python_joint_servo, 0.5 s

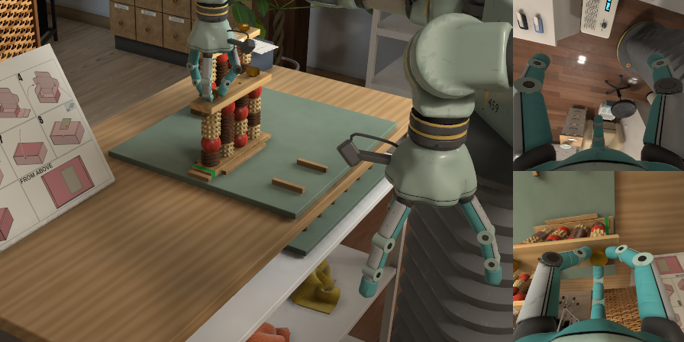R joints 84 59 -72 89 -139 127 153, 510 -413 192, 0 0 -100, 98 18 0, 24, tips 0 -20 146, 17 11 146, -17 10 146. L joints -22 126 28 115 -87 93 -81, 390 358 310, 0 0 -100, 0 -100 0, 142, tips 0 82 147, 71 -41 147, -71 -41 147. Torso joints 425. Base. Camera 731 1064 826, -19 -86 -48, -98 19 3
right.servo_j([1.458, 1.038, -1.262, 1.548, -2.422, 2.217, 2.668])
right.gripper.move(0.024)
right.move_thumb(0.000, -0.020, 0.146)
right.move_index(0.017, 0.011, 0.146)
right.move_middle(-0.017, 0.010, 0.146)
left.servo_j([-0.383, 2.202, 0.490, 2.001, -1.513, 1.624, -1.410])
left.gripper.move(0.142)
left.move_thumb(0.000, 0.082, 0.147)
left.move_index(0.071, -0.041, 0.147)
left.move_middle(-0.071, -0.041, 0.147)
torso.move(0.425)
base.move(0.000, 0.000, 0.000)

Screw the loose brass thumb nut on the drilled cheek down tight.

right.servo_j([1.586, 1.045, -1.460, 1.540, -2.279, 2.092, 1.552])
right.gripper.move(0.032)
right.move_thumb(0.000, -0.024, 0.146)
right.move_index(0.020, 0.012, 0.146)
right.move_middle(-0.021, 0.012, 0.146)
left.servo_j([-0.385, 2.203, 0.490, 2.000, -1.512, 1.623, -1.410])
